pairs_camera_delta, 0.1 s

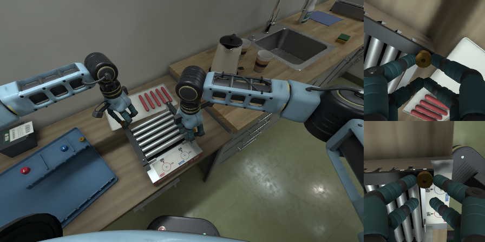R 25 40 565, 1 59 81, 52 69 -50, 20, tips 19 -18 130, 19 19 131, -19 15 130, -19 -16 130. L -213 -8 602, 2 60 80, -88 -37 30, 15, tips 18 14 131, 19 -17 130, -19 -6 127, -19 5 127. Base. Camera 1345, 0 -59 -81

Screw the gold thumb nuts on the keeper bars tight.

R: position x=-2 y=-2 z=+2 rotation rx=+0.2 ry=+7.1 rz=+9.7 grip=+4 thumb thumb_x=+0 thumb_y=-3 thumb_z=+1 index index_x=+0 index_y=+2 index_z=+1 middle middle_x=+0 middle_y=-2 middle_z=+2 ring ring_x=+0 ring_y=+2 ring_z=+1 | L: position x=+8 y=+7 z=-4 rotation rx=-0.1 ry=+20.4 rz=+28.2 grip=-15 thumb thumb_x=+0 thumb_y=-11 thumb_z=-4 index index_x=+0 index_y=+20 index_z=-9 middle middle_x=+0 middle_y=+9 middle_z=-5 ring ring_x=+0 ring_y=-9 ring_z=-4 | base forward=+0 left=+0 turn_left=+0.0
